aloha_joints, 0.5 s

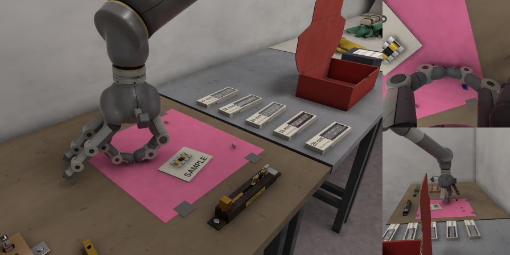R joints -13 53 9 72 -23 62 -50, 714 224 8, 3 5 -100, 57 82 6, 0, tips 0 -12 159, 30 125 157, 0 9 161, -30 125 157. Torso joints 687. Base. Camera 316 577 379, 50 -71 -49, -82 -58 0
[-0.223, 0.928, 0.159, 1.253, -0.409, 1.081, -0.870, 0.00, 0.000, -0.012, 0.159, 0.030, 0.125, 0.157, 0.000, 0.009, 0.161, -0.030, 0.125, 0.157, 0.687, 0.000, 0.000, 0.000]

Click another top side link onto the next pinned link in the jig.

[-0.223, 0.896, 0.160, 1.248, -0.417, 1.125, -0.887, 0.00, 0.000, 0.001, 0.149, 0.030, 0.111, 0.168, 0.000, -0.013, 0.145, -0.030, 0.111, 0.168, 0.687, 0.000, 0.000, 0.000]
